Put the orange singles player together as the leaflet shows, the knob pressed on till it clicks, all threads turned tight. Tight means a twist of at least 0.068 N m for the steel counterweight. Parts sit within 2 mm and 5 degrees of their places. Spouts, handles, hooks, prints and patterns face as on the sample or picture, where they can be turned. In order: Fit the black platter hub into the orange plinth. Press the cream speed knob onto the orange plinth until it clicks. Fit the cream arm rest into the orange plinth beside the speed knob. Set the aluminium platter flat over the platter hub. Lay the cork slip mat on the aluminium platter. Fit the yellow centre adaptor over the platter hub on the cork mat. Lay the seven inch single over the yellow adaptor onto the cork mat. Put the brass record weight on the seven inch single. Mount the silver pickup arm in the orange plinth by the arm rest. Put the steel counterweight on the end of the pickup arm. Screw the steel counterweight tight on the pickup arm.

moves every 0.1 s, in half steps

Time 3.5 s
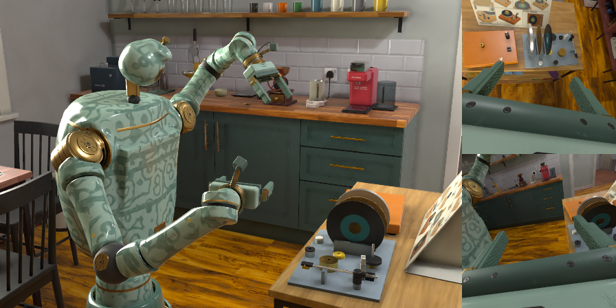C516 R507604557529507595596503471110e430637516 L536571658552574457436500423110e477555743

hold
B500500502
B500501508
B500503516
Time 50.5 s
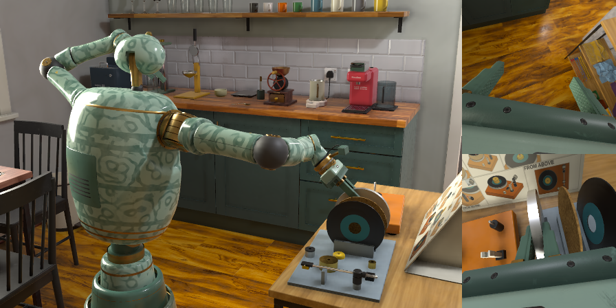C516 R594642625568567471462499407013e522590578 L422571787557574535552500415110e322555759

R497452500
R498440501502500496500
R501438504505502493500
R506442510509504489500
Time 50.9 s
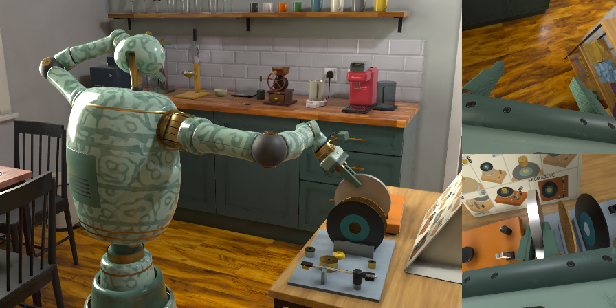C516 R594630626569566472461502408013e521588577 L422571787557574535552500415110e322555759

R509448516515506484500
R510454521520508480500
R512460524523510478500
R514466525525510476500
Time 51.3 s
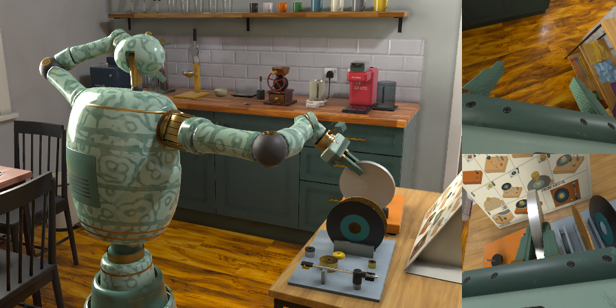C516 R597621630577560478457523413013e522588577 L422571787557574535552500415110e322555759

R512472527526510475500
R512478527526512475500
R512484527526512475500
R512490527526510475500
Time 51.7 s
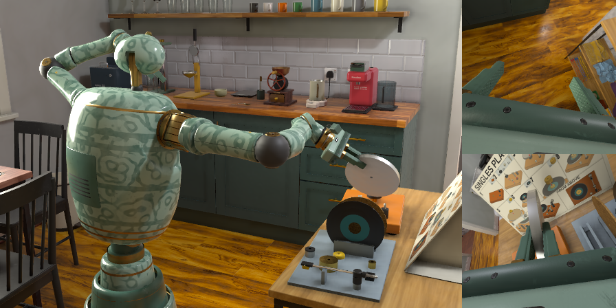C516 R601618636585549482456548424013e523589579 L422571787557574535552500415110e322555759

R509496529525510476500
R509500532526510478500
R511506535527510477500
R512510539526510475500e519516528
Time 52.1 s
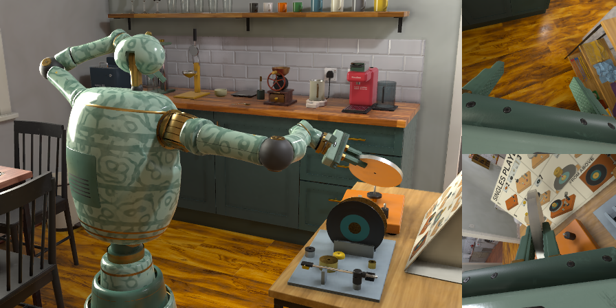C516 R603620644591537483461569439013e526593584 L422571787557574535552500415110e322555759

R512514542526510475500
R512516548526510475500
R510524549526510478500
R511526553527510477500
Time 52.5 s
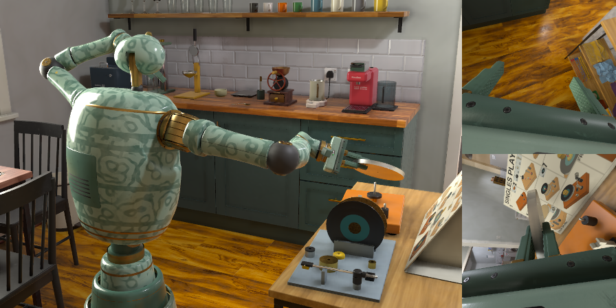C516 R607625654595524482470586458013e531599594 L422571787557574535552500415110e322555759

R513528555526510475500
R512532558526510475500
R512534561527510477500
R510540565527510477500
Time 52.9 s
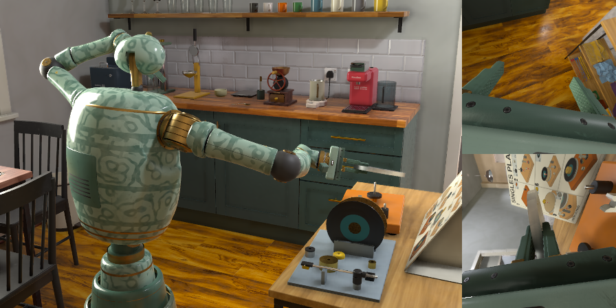C516 R610633668597511477484596478013e535610609 L422571787557574535552500415110e322555759

R508546564525508476500
R505544556523508478500
R503540547521508482500
R502528533515504487500
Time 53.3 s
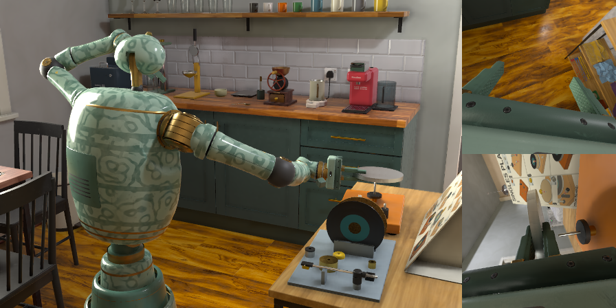C516 R611642680596502472497600495013e533620628 L422571787557574535552500415110e322555759

R498518520508502491500
R498508507503502495500
hold
hold
hold
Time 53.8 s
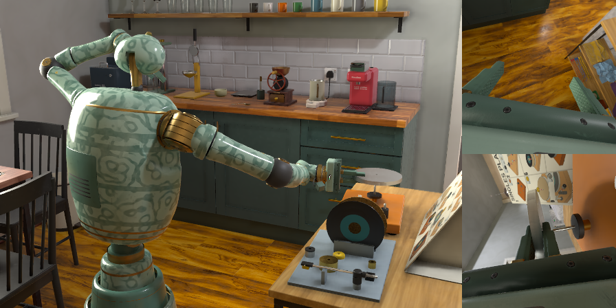C516 R611645682596501472499600498013e532623633 L422571787557574535552500415110e322555759

R499496498
R497500500502500496500
R494502500
R493502501503500495500
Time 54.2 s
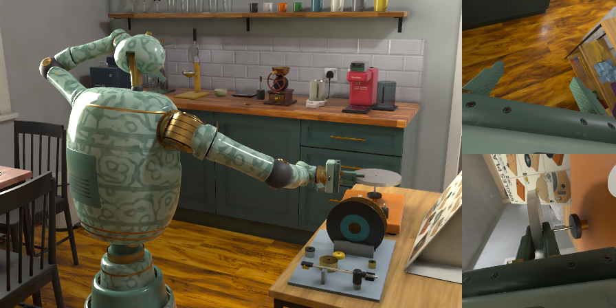C516 R611646682596500472499600498013e532623633 L422571787557574535552500415110e322555759

R494502500
R497506500e500498506
R499506498
R499504498
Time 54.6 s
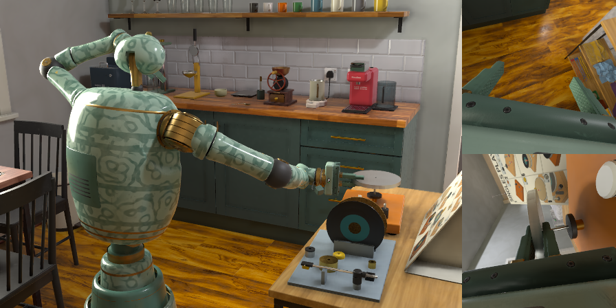C516 R611648682596500472500600499013e531623634 L422571787557574535552500415110e322555759

R497506500
R497506500
R497506500500500494500
R499504498
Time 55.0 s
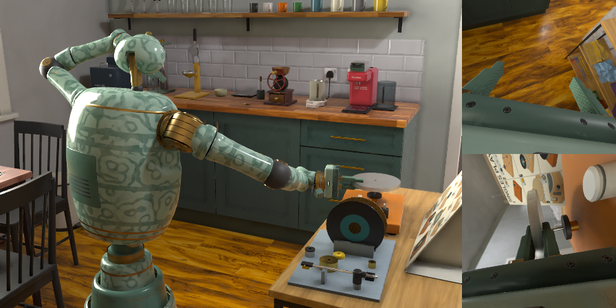C516 R610651682596499472501600499013e531625635 L422571787557574535552500415110e322555759

R499504498
R499504498
R497506500
R499506498
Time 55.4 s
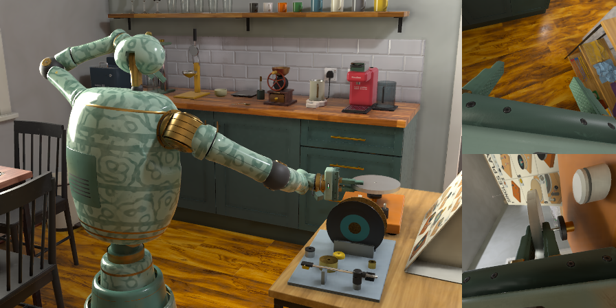C516 R610653682596499472501600499013e530625635 L422571787557574535552500415110e322555759

R499506498
R499506498
R497506500
R497506500
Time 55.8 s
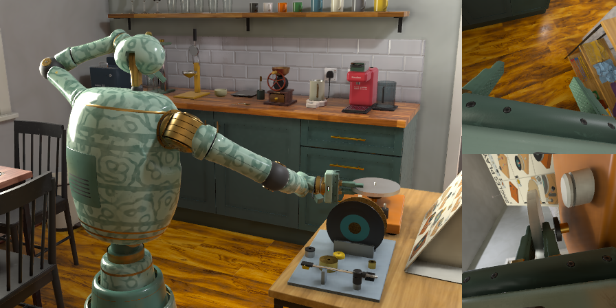C516 R610655682596499472501600499013e529626636 L422571787557574535552500415110e322555759

R499506498
R499504498
R499504498
R499506498
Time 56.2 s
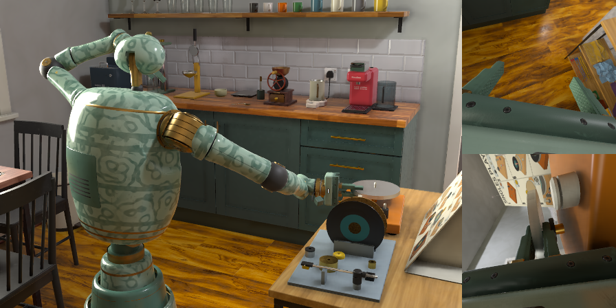C516 R611657682596499472501600499013e529627637 L422571787557574535552500415110e322555759

R499506498
R497506500
R497504500
R499504498
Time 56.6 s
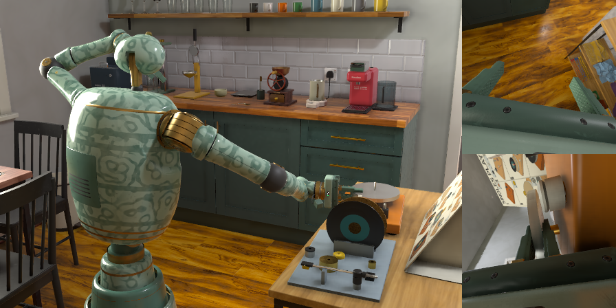C516 R610660682596499472501600499013e528628638 L422571787557574535552500415110e322555759

R499500498
R499498498
hold
hold
R501496502500500500500
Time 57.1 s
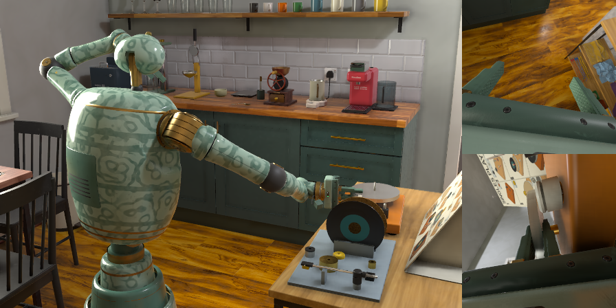C516 R610660682596499472501600499013e528629639 L422571787557574535552500415110e322555759

R501496502500500506512
R501494502
hold
hold
hold
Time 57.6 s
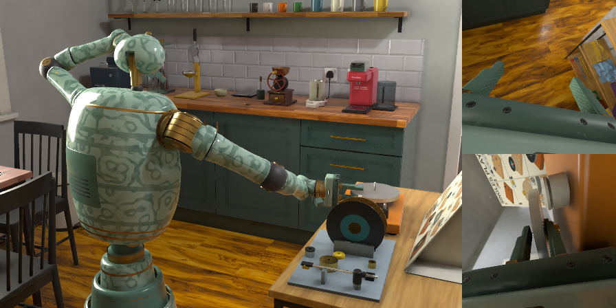C516 R611659682596501472499600499025e528628639 L422571787557574535552500415110e322555759

R493500501
R484500503
R472498508
R459498511
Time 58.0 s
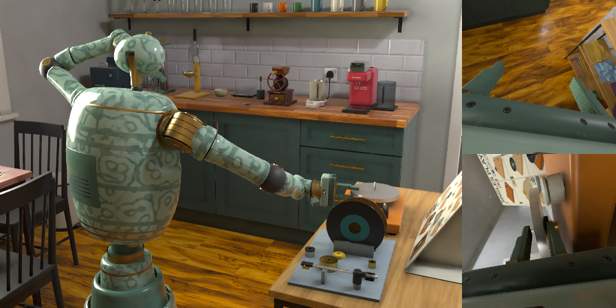C516 R606659683596501472499600499025e528629638 L422571787557574535552500415110e322555759

R452494509496500498500
R449486502492500499500e499506477
R451476489483498501500
R455466475474496501500
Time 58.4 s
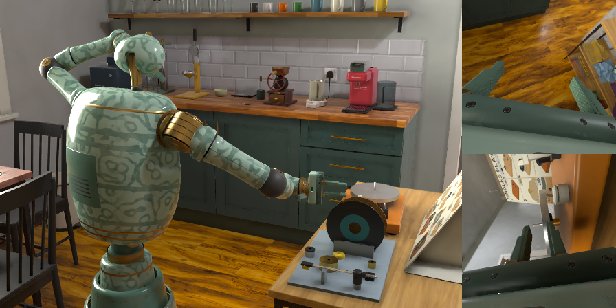C516 R595656683596499473498599490025e527631632 L422571787557574535552500415110e322555759

R462460461469496503500
R467458452465496506500
R472458448464498507500
R473460444462500508500
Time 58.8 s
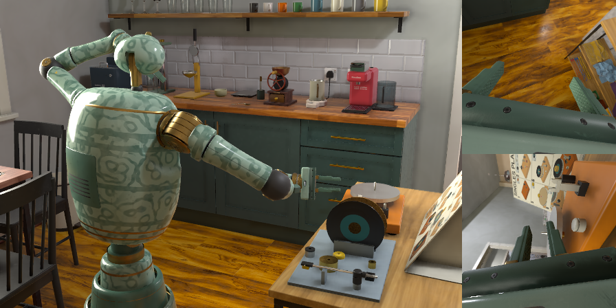C516 R588647672597497477494593464025e529627617 L422571787558574535552500415110e322555759

R475464443462500511500
R476468441465500514500e503460439
R479472442466500516500e503456442
R481472440467500517500e499456443
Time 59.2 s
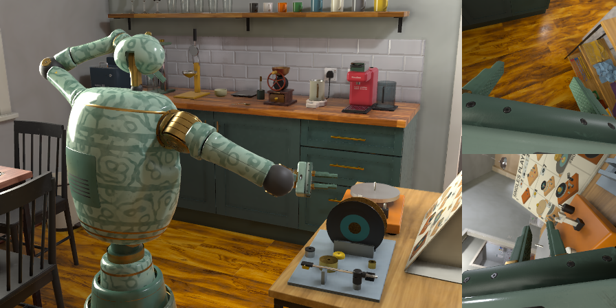C516 R583640660598502478485580441025e530619604 L422571787558574535552500415110e322555759

R484474440469502519500e496456446
R485476439470502520500
R485480442471502522500
R485482442471502525500
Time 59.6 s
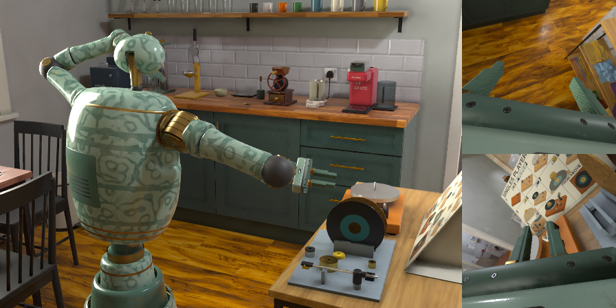C516 R579636647596513476473561425025e528609592 L422571787558574535552500415110e322555759

R487482445472502526500
R487484448475500526500
R488488449475500526500
R490490451476500528500
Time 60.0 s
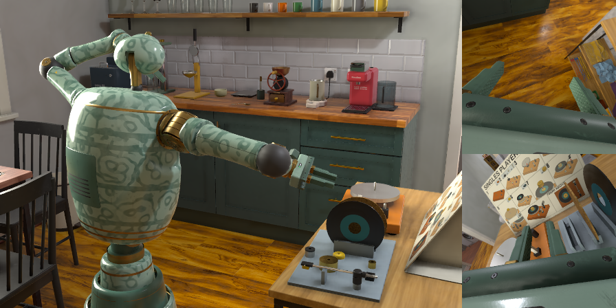C516 R577633636592527472464538415025e525597582 L422571787558574535552500415110e322555759

R491494452478500529500
R494496453479498531500
R494500453479498531500
R495506454481496530500
